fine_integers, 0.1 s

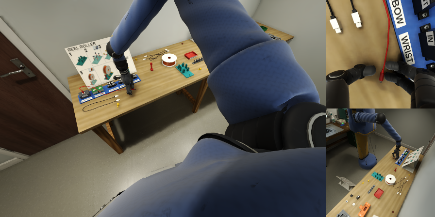R 830 -158 852, 1 -4 -100, 92 -40 2, 20, tips 0 -22 158, 15 20 159, -15 21 160. Base. Camera 119 -41 1560, 50 -29 -82, -50 -87 0
82980,-15803,85177,25970,17069,-237,1997,0,-2216,15794,1517,1995,15947,-1517,2067,15999,0,0,0

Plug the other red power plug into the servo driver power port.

83115,-16136,84969,25950,17053,-267,1951,0,-2066,15944,1517,1899,16054,-1517,1880,16006,1,2,-4
